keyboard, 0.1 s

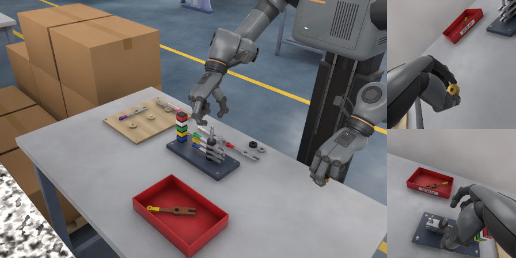R 60 481 780, 24 94 -23, -82 7 -57, 28, tips 18 16 108, 27 76 109, 6 44 71, -13 41 64. L 339 544 627, -1 100 0, 81 1 59, 21, tips 17 -26 123, 25 -64 124, 6 -63 124, -14 -42 56. Base. Camera 619, 1 55 84, 100 -2 0

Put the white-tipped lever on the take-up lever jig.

R> d3 f5 w20 L> x15
